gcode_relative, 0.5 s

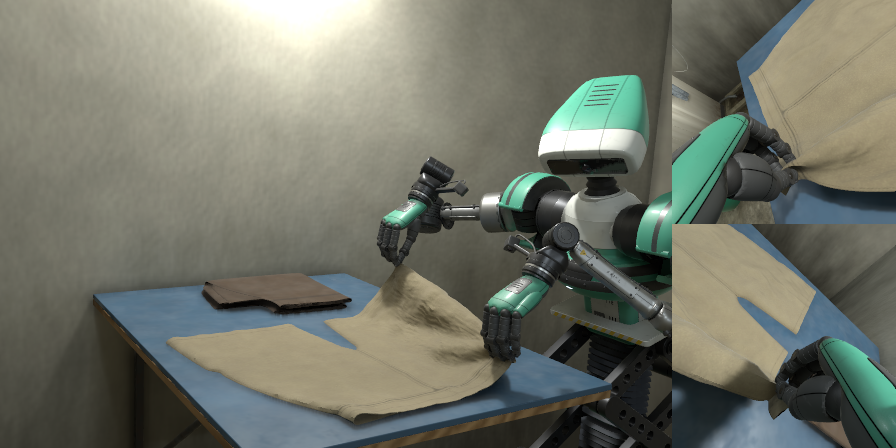R 490 -209 939, -1 0 -100, 100 8 -1, 0, tips 18 57 119, 21 66 125, 4 58 124, -12 60 121, -27 62 110. L 564 205 865, -2 0 -100, -100 1 2, 0, tips 17 -42 125, 23 -60 125, 2 -55 125, -12 -51 121, -27 -53 109. Base. Camera 1463 1118 1270, -51 -85 -15, -86 51 5

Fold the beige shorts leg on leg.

T1 G91 G1 X29.8 Y0.3 Z33.7 A0.2 B-0.3 C-1.2 S0.0
T2 G91 G1 X7.1 Y-1.3 Z11.4 A0.0 B0.0 C0.0 S0.0
